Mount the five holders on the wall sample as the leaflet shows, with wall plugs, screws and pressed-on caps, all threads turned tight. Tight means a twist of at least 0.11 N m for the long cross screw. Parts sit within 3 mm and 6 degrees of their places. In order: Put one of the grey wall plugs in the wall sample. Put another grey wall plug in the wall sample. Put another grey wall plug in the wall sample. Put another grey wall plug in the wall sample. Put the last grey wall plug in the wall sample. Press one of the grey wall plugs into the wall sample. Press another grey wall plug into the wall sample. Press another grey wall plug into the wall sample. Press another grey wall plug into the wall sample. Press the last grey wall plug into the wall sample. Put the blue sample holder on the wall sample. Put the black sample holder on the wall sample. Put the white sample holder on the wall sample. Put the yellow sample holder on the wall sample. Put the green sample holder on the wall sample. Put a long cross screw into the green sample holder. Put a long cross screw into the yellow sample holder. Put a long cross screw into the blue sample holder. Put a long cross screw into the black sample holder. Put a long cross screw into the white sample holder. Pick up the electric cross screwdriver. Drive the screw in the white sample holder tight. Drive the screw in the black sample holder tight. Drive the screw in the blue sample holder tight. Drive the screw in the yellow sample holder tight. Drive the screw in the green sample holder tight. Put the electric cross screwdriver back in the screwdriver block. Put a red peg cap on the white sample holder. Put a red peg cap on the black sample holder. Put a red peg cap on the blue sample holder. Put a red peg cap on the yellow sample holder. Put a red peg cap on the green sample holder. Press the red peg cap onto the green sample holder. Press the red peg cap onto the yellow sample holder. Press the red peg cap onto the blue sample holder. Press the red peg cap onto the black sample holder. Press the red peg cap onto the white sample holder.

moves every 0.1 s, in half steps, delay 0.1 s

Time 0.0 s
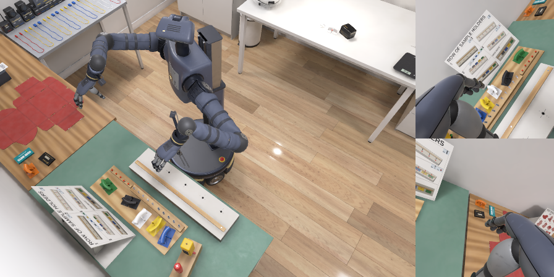C557 R347775486500600500411500454096t515488623i521606624m504606625r487607622l472604602e355754573 L447780404500600500589500546096t515512623i521394624m504394625r487393622l472396602e525786427

hold
Lm500502500
Li498500500m500519499r500511501l500502501
Li496500500m500544485r500542494l502524507
Li495500500m502556462r502564467l506554496
Lm502542456r503552448l507562468
Li498500500m502519468r502525456l504539454
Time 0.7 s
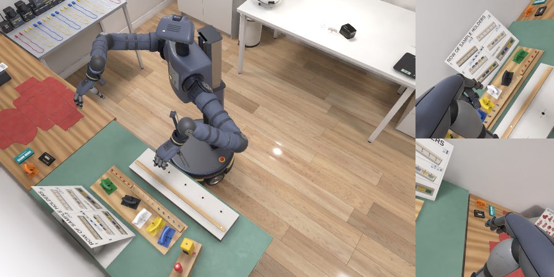C557 R347775486500600500411500454096t515488623i521606624m504606625r487607622l472604602e355754573 L447780404500600500589500546073t515512623i516395624m505452592r489457592l477449599e525786427

Ll502512462
Lm500501494r500500495
Lt500499500i500501500m500500495r500499495l501499494
L502508494t500491501i500509501
L504518486t500487501i500511501l500500499
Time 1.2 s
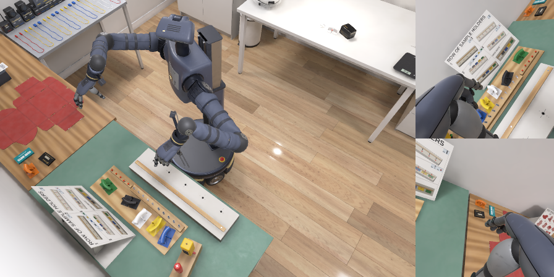C557 R347775486500600500411500454096t515488623i521606624m504606625r487607622l472604602e355754573 L447781404500600500589500546067t515510624i516398625m506457575r490460567l479461560e525786427

L509530476498500500500t500486499i499515496
L511542466494502502500t500488494i500514490
L511548462492502502500t500487486i501515483
L511548462492502504500t500489485i501511487
L509546460490504504500t501489488i501510492
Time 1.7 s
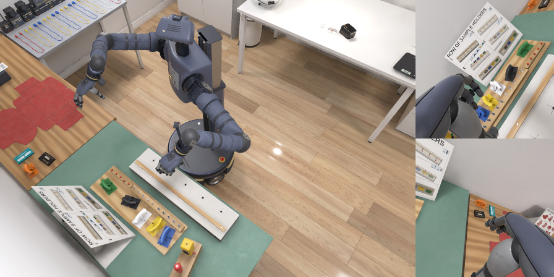C557 R347775486500600500411500454096t515488623i521606624m504606625r487607622l472604602e355754573 L450792395499600495589503545033t516487612i516422609m506457574r490460567l479461560e530793431

L507546458490504504500t502488494i501510498
L505546456488502506500i501512500
L505544456488502506500t501489499i500505500e516512516
L503542454490504504500i500505500
L503540454490504502500i500502500
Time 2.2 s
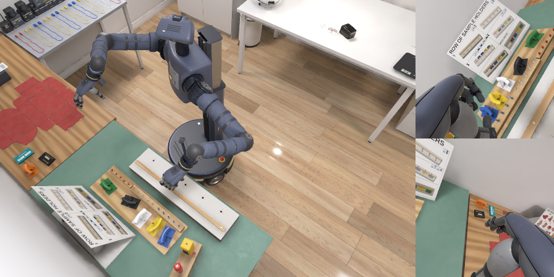C557 R347775486500600500411500454096t515488623i521606624m504606625r487607622l472604602e355754573 L451804382495599486591511541011t517472606i517434608m506457574r490460567l479461560e534797436

L501540452490502500500t499502499i501508497m500500499r500500498l500500499
L499540452492500498500t500502500i500501500m500500501r500500499l501500500
L497540452494500498500t500500499i500503499m500500501
L499540452494500496500t501489496i501509496m500500498r500500498l500500498
L499542452496500494500t501498500i500499500m500499500r500500501l500500501
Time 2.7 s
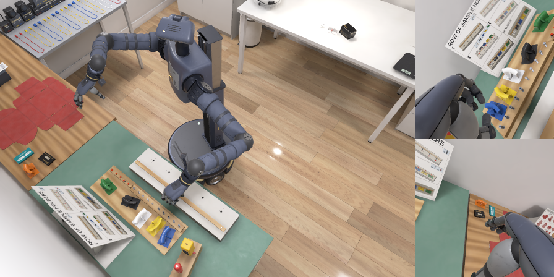C557 R347775486500600500411500454096t515488623i521606624m504606625r487607622l472604602e355754573 L451817367497598479591511539002t518467604i519443605m506457573r490460565l479461558e532796434

L501542454496500492500t500500501r500500501l500500501
L503544456498500492500i499493503m500500502e482494486
L503546460498500492500
L505550462498500492500
L507554466500500492500
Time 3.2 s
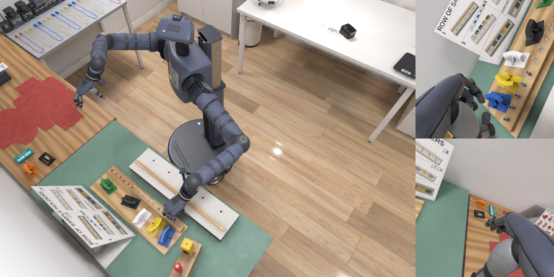C557 R347775486500600500411500454096t515488623i521606624m504606625r487607622l472604602e355754573 L452829356504597478592504539008t517469606i518436608m506457575r490460566l479461560e528793430

L505556472500500494500
L503556478498500494500
L502552486
L502546494498500498500
L502530498
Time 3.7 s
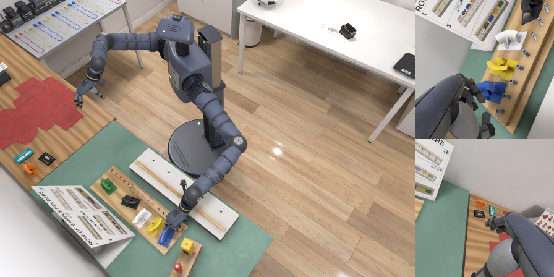C557 R347775486500600500411500454096t515488623i521606624m504606625r487607622l472604602e355754573 L453844351509597478592500538008t517469606i518436608m506457575r490460566l479461560e525790427

hold
hold
hold
hold
L498514500
L500528500
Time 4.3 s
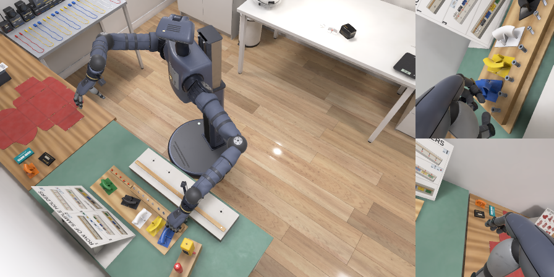C557 R347775486500600500411500454096t515488623i521606624m504606625r487607622l472604602e355754573 L453846351509597478592500538008t517469606i518436608m506457575r490460566l479461560e524790427

L500534500
L500532502e496490496
L500518502
hold
hold
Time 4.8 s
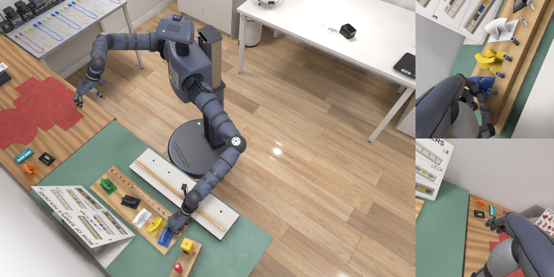C557 R347775486500600500411500454096t515488623i521606624m504606625r487607622l472604602e355754573 L453853351509597478592500538008t517469606i518436608m506457575r490460566l479461560e523788426

Lt500496500i500504500
Li500505500
Lt500496500i500505500
Li501505500
Li501505500
Lt500498500i501505500
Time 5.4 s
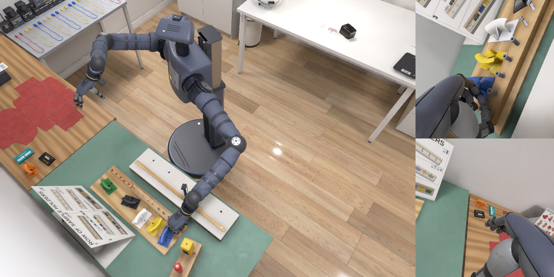C557 R347775486500600500411500454096t515488623i521606624m504606625r487607622l472604602e355754573 L453853351509597478592500538000t517465606i518442608m506457574r490460566l479461560e524788427

Lt500498500i500505499
Lt500501500i500501499
Lt500499499i500503498m500500498r500500498l500500498
Lt501498498m500500497r500500497
Lt501496498i501504498m500500497l501500497
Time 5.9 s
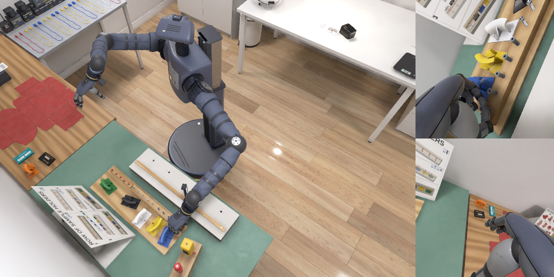C557 R347775486500600500411500454096t515488623i521606624m504606625r487607622l472604602e355754573 L453853351509597478592500538000t517465606i519446608m506457573r490460565l478461558e524788427

L500494500m500500497r500500497
L500488500m500500497r500500497l501499498
L500480500i500503499m500500497l500500498
L500472500m500500497r500500497l500500498
L500464502m500500497l500500498
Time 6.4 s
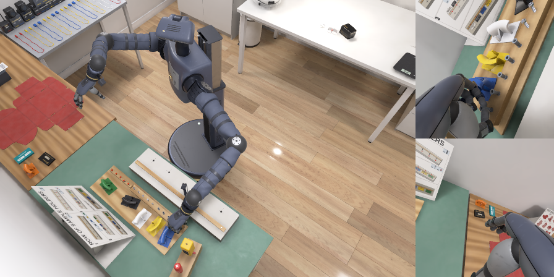C557 R347775486500600500411500454096t515488623i521606624m504606625r487607622l472604602e355754573 L454849351509597477592500538000t518464606i519446608m506457569r490460561l479460555e524789427

L500460502
L500474500m500499498r500499499l500499499
hold
hold
Lr500499499l500499499
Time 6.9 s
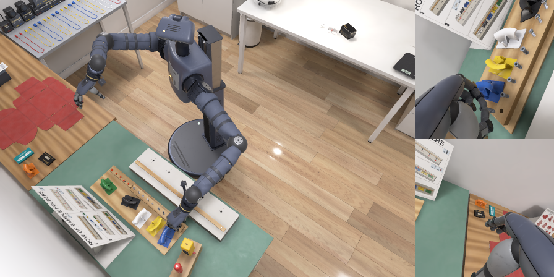C557 R347775486500600500411500454096t515488623i521606624m504606625r487607622l472604602e355754573 L453843351509597478592500538000t518464606i519446608m506456565r490459559l478460553e525790427

L502496502
L512472504
L524450509500498500500
L552446517500494502500
L581452524500490504500e545548545
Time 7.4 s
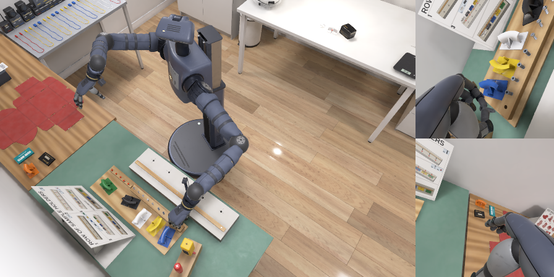C557 R347776486500600500411500454096t515488623i521606624m504606625r487607622l472604602e355754573 L462833353509597477591502541000t518464606i519446608m506456565r490459558l478459553e529795431

L603464531500486506500e553550557
L613478535502486506500e550550565
L617490535502486506500e546546567
L615500535500484504500e534552567
L605516533500486504500e518560562
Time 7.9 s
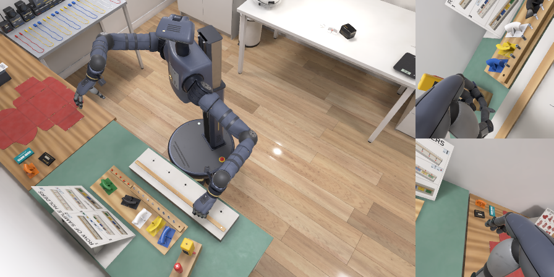C557 R347775486500600500411500454096t515488623i521606624m504606625r487607622l472604602e355755573 L490829362506597478585507552000t518464606i519446608m506456565r490459558l478459553e542809449

L589530526500490504500
L562546518502494502500
L534550511502496500500
L514534504
hold
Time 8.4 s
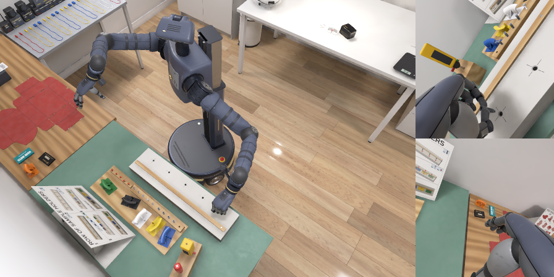C557 R347775486500600500411500454096t515488623i521606624m504606625r487607622l472604602e355754573 L504839366505598479582508557000t518464606i519446608m506456565r490459558l478459553e543818460

hold
hold
hold
L500508500
L500516500500500502500
L500516500
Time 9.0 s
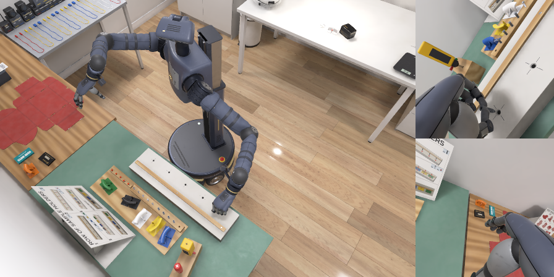C557 R347775486500600500411500454096t515488623i521606624m504606625r487607622l472604602e355754573 L504841366505598479582508557000t518464606i519446608m506456565r490459558l478459553e543819460

L500512500
L500512500
L500514500
L500516500
L500518500
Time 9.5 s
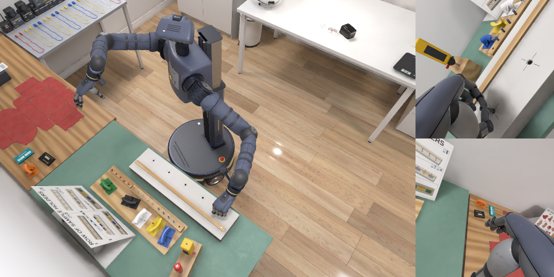C557 R347775486500600500411500454096t515488623i521606624m504606625r487607622l472604602e355754573 L504845366504598479582509557000t518464606i519446608m506456565r490459558l478459553e543821461

L500512500
hold
hold
Lt500498499
Lt500499500i500501500
Lt500501500i500499500
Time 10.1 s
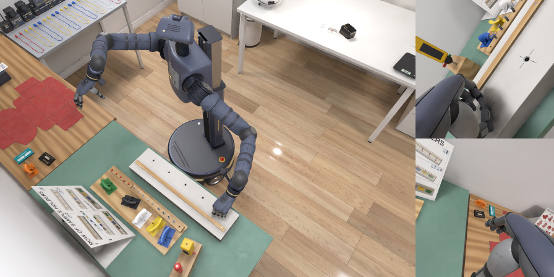C557 R347775486500600500411500454096t515488623i521606624m504606625r487607622l472604602e355754573 L504847366504598479581509557000t518465606i519446608m506456565r490459558l478459553e543821461

Lt500502500i500498500
Lt500504501i499496499
Lt500505501i499496499
Lt500505501i499492500m500501503r500501503l501502502
Lt500501499i499494500m500501505r500501504l500501504
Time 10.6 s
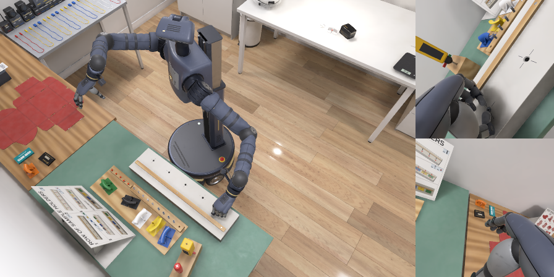C557 R347775486500600500411500454096t515488623i521606624m504606625r487607622l472604602e355754573 L504847366504598479581509557008t517471607i518439608m506456567r490459560l479460554e543821461

Lt500499499m500500506
Lt500499500m500500506r500500504l500500503
L500498500
L500488500l500500502
L500476502r500500502
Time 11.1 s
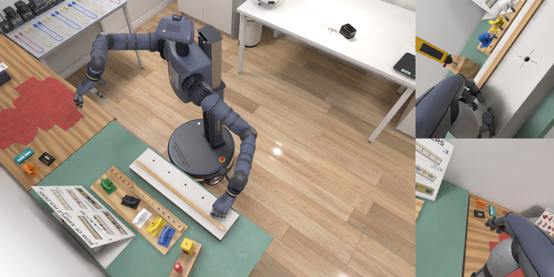C557 R347775486500600500411500454096t515488623i521606624m504606625r487607622l472604602e355754573 L504845366504598479582509557008t517470607i518436608m506457574r490460564l478460558e543821461

L500466502l500500501
L500464500l501501501
L500476500l501501501
hold
hold
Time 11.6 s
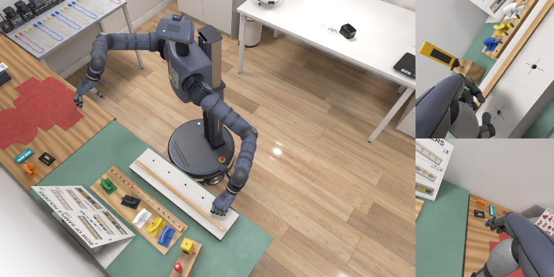C557 R347775486500600500411500454096t515488623i521606624m504606625r487607622l472604602e355754573 L504839366504598479581509557008t517470607i518436608m506457574r490460566l479461559e543819460

hold
L488478498
L472458495500502500500
L440464491500506498500
L408482484500510496500
L384496479500512494500e475468443
